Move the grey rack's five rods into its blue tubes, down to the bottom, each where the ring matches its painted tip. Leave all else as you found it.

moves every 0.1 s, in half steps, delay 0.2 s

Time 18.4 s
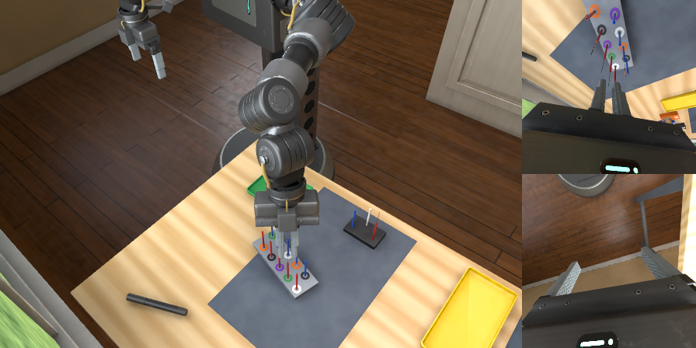C547 R423662488500600500569500427110e415579554 L510682357500595469600500501011e529610439

L501506503
hold
hold
hold
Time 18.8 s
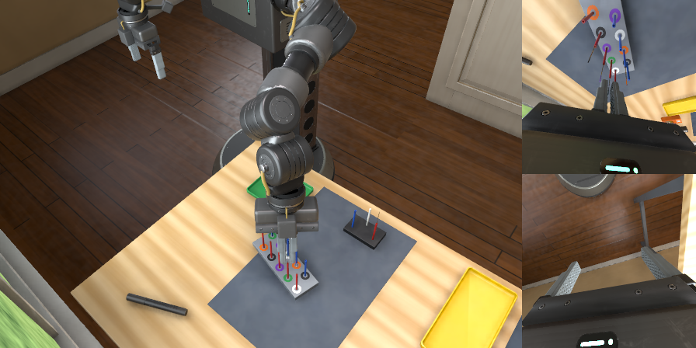C547 R423662488500600500569500427110e415579554 L509685357500595469600500501007e529611438

hold
L497498501
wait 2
L500500500
hold
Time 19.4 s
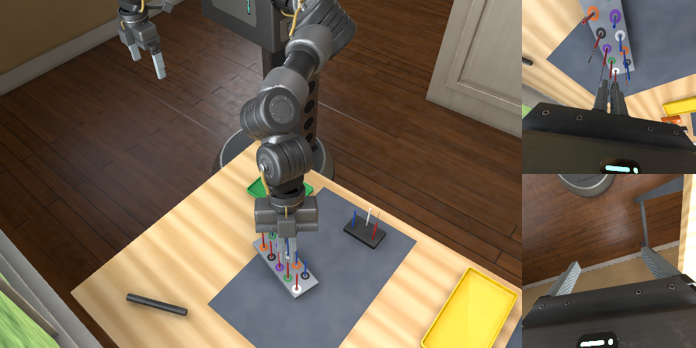C547 R423662488500600500569500427110e415579554 L509685357500595469600500501007e529610439

hold
hold
L502500501
hold
hold
hold
L500498500500500500497
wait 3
